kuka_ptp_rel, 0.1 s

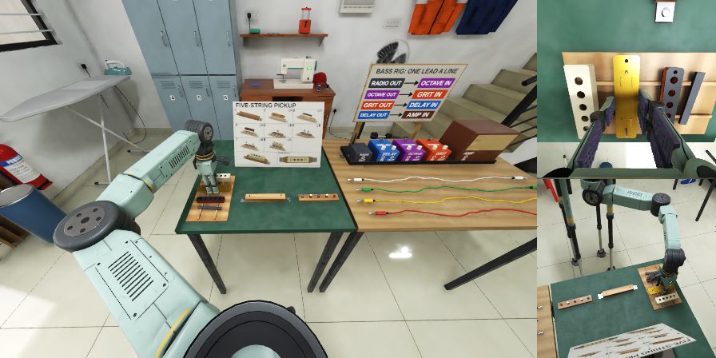R joints -53 92 86 82 89 94 69, 800 128 27, 0 1 -100, -99 14 0, 35. Torso joints 619. Base. Camera 239 -13 549, 73 -12 -67, -16 -99 0

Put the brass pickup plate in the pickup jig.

PTP_REL {A1 0.23, A2 1.00, A3 -0.85, A4 0.75, A5 -0.96, A6 0.93, A7 -1.11}
GRIP(0.0)
